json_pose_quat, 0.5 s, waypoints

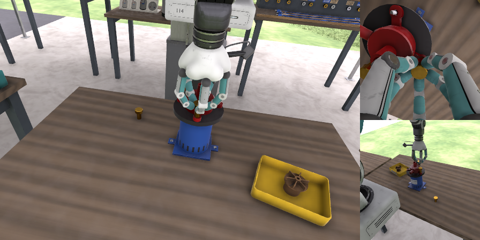R 600 87 190, -11 0 -99, 91 -40 -10, 20, tips 0 -19 147, 17 -6 146, 9 15 145, -12 14 145, -18 -7 147. Base. Camera 1047 107 475, -79 -11 -60, -19 98 7
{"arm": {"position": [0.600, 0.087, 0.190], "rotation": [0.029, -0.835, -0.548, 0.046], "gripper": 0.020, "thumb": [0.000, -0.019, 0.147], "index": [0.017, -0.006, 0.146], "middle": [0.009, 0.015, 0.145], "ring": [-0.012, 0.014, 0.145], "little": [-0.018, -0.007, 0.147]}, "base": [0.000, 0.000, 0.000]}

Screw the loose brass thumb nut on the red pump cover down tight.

{"arm": {"position": [0.600, 0.086, 0.191], "rotation": [0.000, -0.997, -0.046, 0.060], "gripper": 0.006, "thumb": [0.000, -0.004, 0.138], "index": [-0.002, 0.003, 0.133], "middle": [0.000, 0.000, 0.136], "ring": [-0.001, -0.001, 0.135], "little": [0.005, -0.001, 0.132]}}
